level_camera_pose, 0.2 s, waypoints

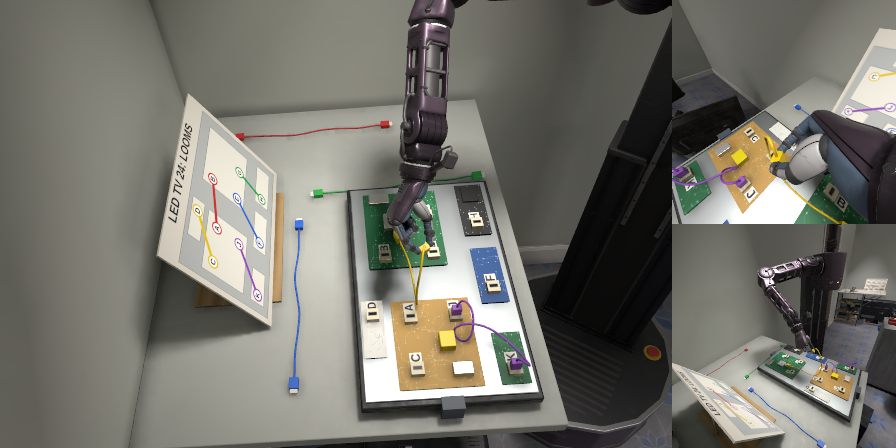R 101 840 621, 42 78 -47, -87 19 -45, 6, tips 12 26 104, 13 51 105, 5 38 53, -8 36 47, -18 35 43. Base. Camera 1040, -5 78 63, 100 6 0
R525710405542578453413519455006t500500500i500500500m500500500r500500500l500500500 B500500500

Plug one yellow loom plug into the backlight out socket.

R518716401536572441408516464000t504516495i502486495
